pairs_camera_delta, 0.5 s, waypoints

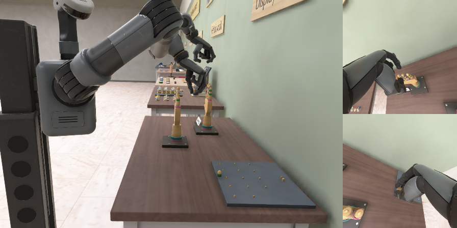R 100 -98 1038, -3 97 25, 97 9 -24, 6, tips 17 34 123, 24 56 125, 6 57 124, -14 43 56. L 161 -256 1247, -3 97 23, -95 5 -32, 14, tips 17 -25 107, 26 -68 110, 6 -44 75, -13 -40 67. Base. Camera 1156, 3 -97 -23

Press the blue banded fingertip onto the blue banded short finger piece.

R: position x=-62 y=-33 z=+84 rotation rx=+0.0 ry=-0.1 rz=+0.1 grip=-6 thumb thumb_x=+1 thumb_y=+7 thumb_z=-2 index index_x=+0 index_y=-3 index_z=-1 middle middle_x=+0 middle_y=-4 middle_z=-2 ring ring_x=+0 ring_y=-1 ring_z=+1 | L: position x=+0 y=+0 z=+0 grip=-1 thumb thumb_x=+0 thumb_y=+0 thumb_z=+0 index index_x=+0 index_y=+0 index_z=+0 middle middle_x=+0 middle_y=+0 middle_z=+0 ring ring_x=+0 ring_y=+0 ring_z=+0
